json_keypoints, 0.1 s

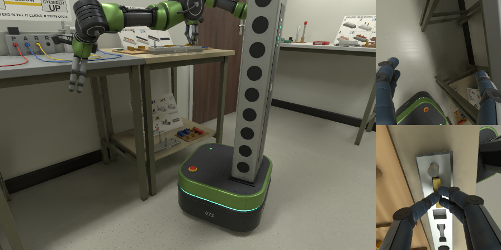R 327 -173 914, 1 2 -100, -91 41 0, 0, tips 0 -6 146, 12 7 147, -12 7 147. L 387 587 823, 44 6 -90, 72 -62 31, 126, tips 0 75 145, 12 -74 147, -12 -74 147. Base. Camera -309 1108 974, 42 -82 -39, -89 -46 1
{"right": {"points": [326.0, -175.6, 1034.2, 336.2, -177.2, 914.2, 317.9, -169.0, 914.2], "thumb": [0.0, -6.4, 145.6], "index": [11.5, 7.5, 146.9], "middle": [-11.5, 7.5, 147.0]}, "left": {"points": [334.0, 579.8, 930.4, 439.0, 541.1, 845.5, 334.3, 632.4, 800.1], "thumb": [0.0, 75.2, 145.4], "index": [11.5, -74.1, 146.5], "middle": [-11.5, -74.1, 146.5]}, "base": [0.0, 0.0, 0.000]}

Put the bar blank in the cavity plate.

{"right": {"points": [330.2, -175.8, 1030.3, 339.1, -176.8, 910.2, 320.8, -168.7, 910.5], "thumb": [0.0, 4.4, 140.5], "index": [11.5, -1.6, 142.8], "middle": [-11.5, -0.5, 143.7]}, "left": {"points": [334.0, 579.7, 930.4, 439.0, 541.1, 845.5, 334.3, 632.3, 800.1]}}
